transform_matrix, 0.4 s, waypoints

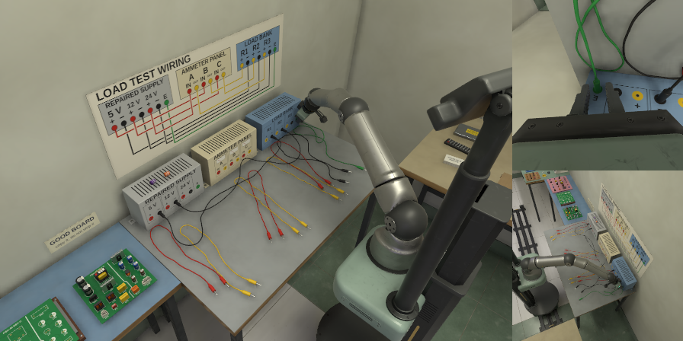R 730 -415 871, 49 -24 -84, 1 96 -27, 26. Base. Camera -112 799 1868, 51 -54 -67, -73 -68 -1
matrix: -0.869 0.006 0.495 0.730 -0.130 0.962 -0.240 -0.415 -0.477 -0.273 -0.835 0.871; gripper: 0.026
base: 0.000 0.000 0.000

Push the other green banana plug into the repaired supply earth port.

matrix: -0.857 0.328 0.398 0.672 0.178 0.913 -0.368 -0.405 -0.484 -0.244 -0.840 0.901
